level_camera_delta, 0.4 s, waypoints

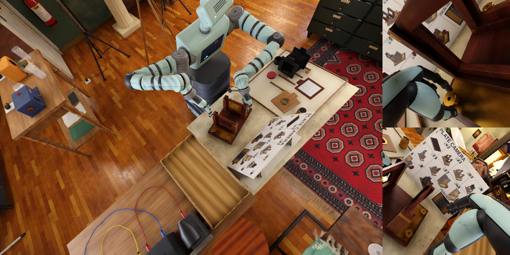R -94 783 455, 0 100 0, 77 0 -64, 81, tips 13 -10 103, 18 89 104, 3 90 105. L 154 994 561, 0 100 0, -44 0 90, 12, tips 6 -24 105, 19 -60 106, 6 -38 58. Base. Camera 1037, -18 89 41, 98 20 0

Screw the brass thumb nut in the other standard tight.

R500500500 L500500500500500500488t508489497i495512498m500500500 B500500500
